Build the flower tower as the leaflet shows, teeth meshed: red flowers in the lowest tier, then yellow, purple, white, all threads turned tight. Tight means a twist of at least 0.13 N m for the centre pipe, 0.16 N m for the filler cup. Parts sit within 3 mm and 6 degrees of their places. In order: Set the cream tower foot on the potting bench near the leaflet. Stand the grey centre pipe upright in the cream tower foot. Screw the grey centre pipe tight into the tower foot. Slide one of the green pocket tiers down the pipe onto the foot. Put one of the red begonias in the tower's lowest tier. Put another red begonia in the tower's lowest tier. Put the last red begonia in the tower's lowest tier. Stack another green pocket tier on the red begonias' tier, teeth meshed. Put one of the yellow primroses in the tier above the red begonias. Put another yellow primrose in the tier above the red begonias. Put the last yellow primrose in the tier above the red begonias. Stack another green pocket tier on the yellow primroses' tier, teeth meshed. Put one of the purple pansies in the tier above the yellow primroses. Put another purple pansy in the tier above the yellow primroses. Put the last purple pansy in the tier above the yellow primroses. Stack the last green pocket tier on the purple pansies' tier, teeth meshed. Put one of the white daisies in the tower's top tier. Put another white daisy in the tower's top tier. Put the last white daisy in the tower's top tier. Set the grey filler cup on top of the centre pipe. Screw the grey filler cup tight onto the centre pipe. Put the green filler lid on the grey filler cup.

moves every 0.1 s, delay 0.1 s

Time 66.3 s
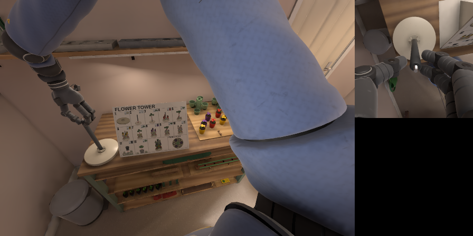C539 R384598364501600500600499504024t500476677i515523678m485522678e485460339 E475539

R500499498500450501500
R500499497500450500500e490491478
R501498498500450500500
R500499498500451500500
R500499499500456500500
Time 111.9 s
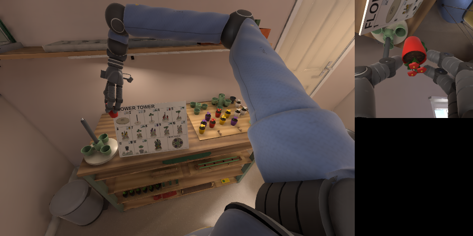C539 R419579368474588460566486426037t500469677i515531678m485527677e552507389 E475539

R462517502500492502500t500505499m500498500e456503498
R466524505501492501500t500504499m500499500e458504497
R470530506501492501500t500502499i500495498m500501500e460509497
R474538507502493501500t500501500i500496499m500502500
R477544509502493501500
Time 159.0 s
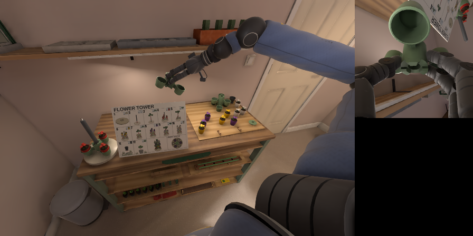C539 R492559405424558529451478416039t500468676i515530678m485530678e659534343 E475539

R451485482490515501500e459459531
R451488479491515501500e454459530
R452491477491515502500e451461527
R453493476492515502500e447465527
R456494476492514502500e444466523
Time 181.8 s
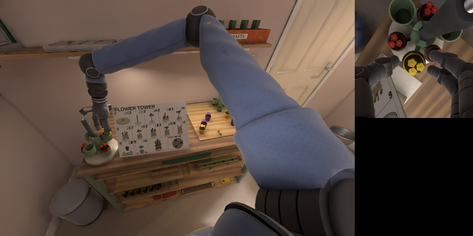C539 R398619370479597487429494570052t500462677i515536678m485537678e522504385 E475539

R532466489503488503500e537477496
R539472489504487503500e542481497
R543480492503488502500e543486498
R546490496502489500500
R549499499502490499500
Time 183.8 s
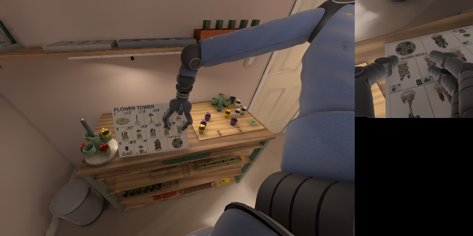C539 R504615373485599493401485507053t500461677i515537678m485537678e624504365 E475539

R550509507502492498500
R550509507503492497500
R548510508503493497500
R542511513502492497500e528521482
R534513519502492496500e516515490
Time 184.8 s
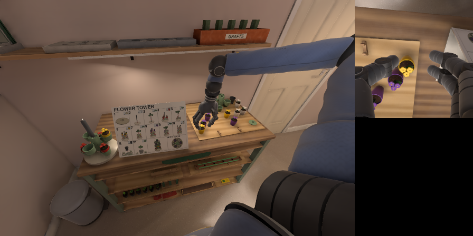C539 R542632396496600497404496474053t500461677i515537678m485537678e639516359 E475539

R499505516503497497500
R499501507
hold
hold
hold
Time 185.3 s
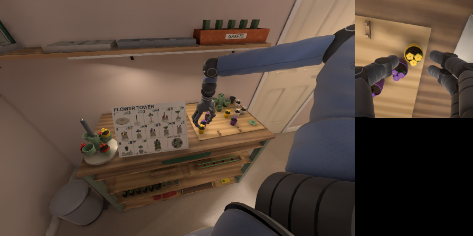C539 R542634402500600500405500470053t500461677i515537678m485537678e636516361 E475539

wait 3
R499498499
hold
hold
R500503499
R500507499500499500500t500501500e500502501
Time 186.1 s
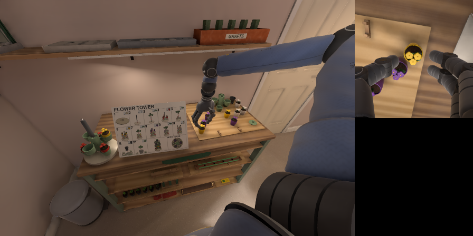C539 R542635403500600500405500470053t500461677i515537678m485537678e636516362 E475539

R501513499t500504499i500498500m500497499e498506503
R501517498t500502500m500498500e501515504
R501516498t500503500i500498500m500497500e504520503
R501512499t500499500m500499500e504517502
R500507499t500499500e503511501
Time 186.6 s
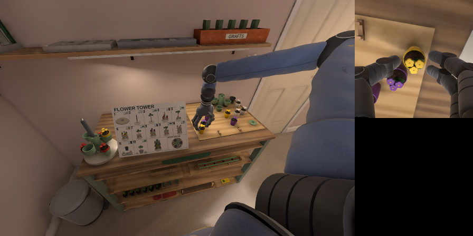C539 R542643402500600499405500469048t500464677i515535678m485535678e636520363 E475539

R500504498t500499500
hold
hold
Rt500504500i500496500m500496500
Rt500505500m500495500
Rt500505500i500496500
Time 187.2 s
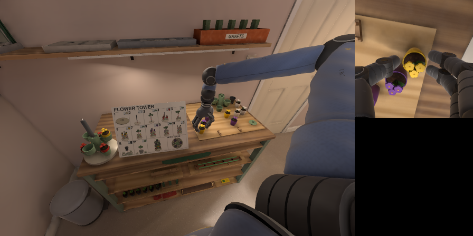C539 R542645402500600500405500469047t500464677i515534678m485534678e636523363 E475539

Rt500505500i500496500m500495500
Rt500505500i500496500m500495500
Rt500499500i500496500m500501500
R499499499t500502499i500499500m500499499
Rt500506498i500498499m500496499
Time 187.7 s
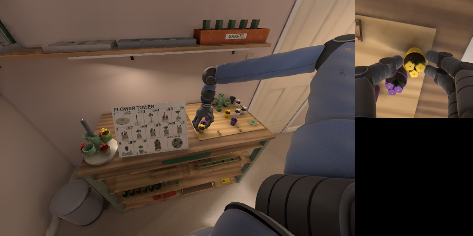C539 R542645402500600500405500469038t500469677i515529678m485530678e636523363 E475539

Rt500510498i500496499m500493499
Rt500507498i500496499m500494499
hold
hold
R499486497
R499472493
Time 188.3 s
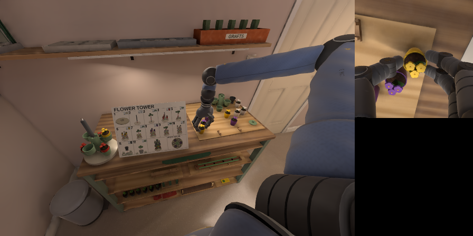C539 R542645402500600500405500469036t500470676i515529678m485530678e636523364 E475539

R497464482
R494462470t500507498i500495498m500493498e507488490
R491462466499499500500t500508498i500494498e504486491
R488464466498499500500t500509498m500492498e501487494
R481470470e494485500
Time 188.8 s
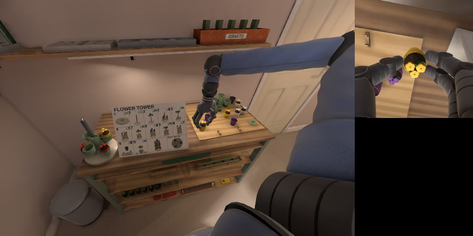C539 R539625390499600500405499468036t500470676i515528677m485529678e640516358 E475539

R473475473e484482506
R464482478e474480513
R456487482499499500500e465478518
R451492485e459481522
R448494486e455482522
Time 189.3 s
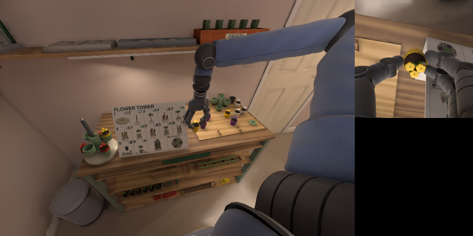C539 R521615378500600499405500467036t500470676i515528677m485529678e622503366 E475539

R448494487e453483520
R447494487e453487519
R448495487e452487516
R447495487499499501500e451489515
R447495487e452492513
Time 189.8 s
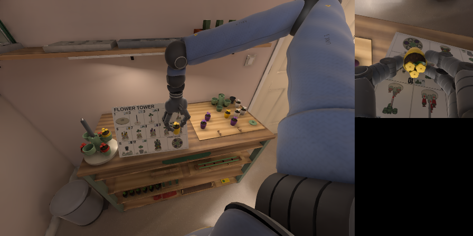C539 R493613371501600499406500467036t500470676i515528677m485529678e593493376 E475539

R448495487e451493511
R448496486e451495509
R448496486e451496508
R448496487500499501500e451497506
R448497486e451498504
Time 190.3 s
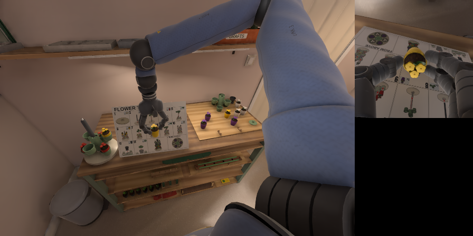C539 R468611365500600498406500467036t500470676i515528677m485529678e569488380 E475539

R448497486e451499502
R448496486e451500500
R449497486e452501498
R450498487e453502496
R448498488501499501500e452503495
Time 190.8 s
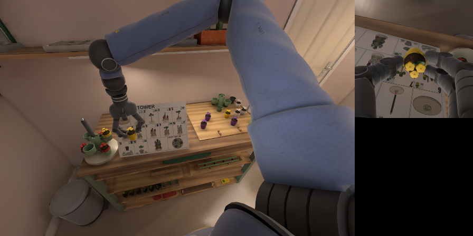C539 R439610358501600498406500466036t500470676i515528677m485529678e540486380 E475539

R448498488e452504493
R449500489e453505491
R448502490e453506490
R448502491501500501500e452507488
R449503492e453508486
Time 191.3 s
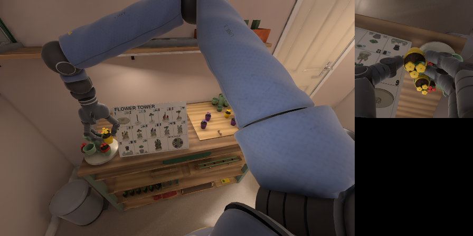C539 R408610352501600498406500465036t500470676i515528677m485529678e506488373 E475539

R452504493501499501500
R458504495
R470502496502500501500
R482501497
R492499498
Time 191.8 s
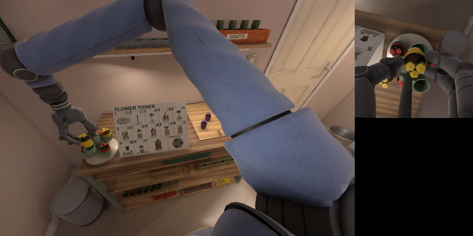C539 R386613349501600500406500465036t500470676i515528677m485529678e488491366 E475539

hold
R501499500
hold
hold
hold
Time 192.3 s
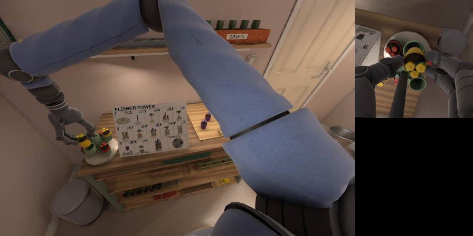C539 R385613349500600500406500465036t500470676i515528677m485529678e488492366 E475539

R500499498
R501499498
hold
hold
hold
R500505499t500507498i500495499m500493498
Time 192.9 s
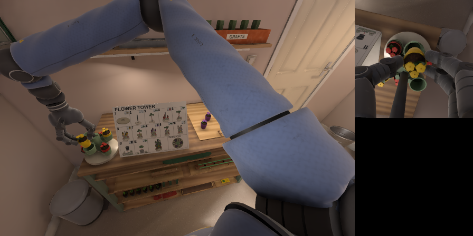C539 R385613349500600500406500465036t500470676i515528677m485529678e488492366 E475539

R500511499i500496499m500494498
R500517498501500500500t500506499m500494499e494509502
R500521498i500497500e493511502
R500518498501500501500t500505499m500495499
R500514499
